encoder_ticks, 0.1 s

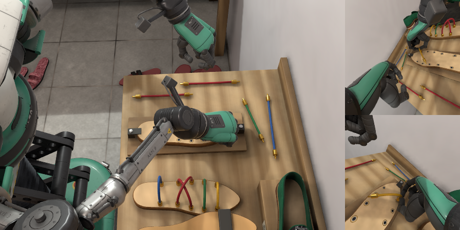R joints 131 30 -119 101 77 -44 65, 596 -19 925, 4 10 -99, 96 29 7, 0, tips 18 37 106, 21 52 108, 6 45 63, -11 43 56, -22 42 51. L joints 107 59 -78 110 86 -69 19, 545 153 991, 1 -1 -100, -83 55 -1, 7, tips 18 -31 106, 18 -64 108, 7 -44 74, -10 -40 66, -22 -39 59. Torso joints 171. Base. Camera 511 -521 1813, -3 54 -84, 100 0 -3
3539,2395,694,3194,2919,1544,2788,0,18,37,106,21,52,108,6,45,63,-11,43,56,-22,42,51,3265,2718,1165,3296,3026,1267,2265,7,18,-31,106,18,-64,108,7,-44,74,-10,-40,66,-22,-39,59,171,0,0,2048

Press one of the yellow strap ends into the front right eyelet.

3539,2395,692,3196,2916,1544,2791,0,18,44,103,21,45,104,6,45,63,-11,44,56,-22,42,51,3265,2718,1165,3295,3026,1267,2265,8,18,-31,106,18,-63,108,7,-43,73,-10,-40,66,-22,-39,59,171,0,0,2048
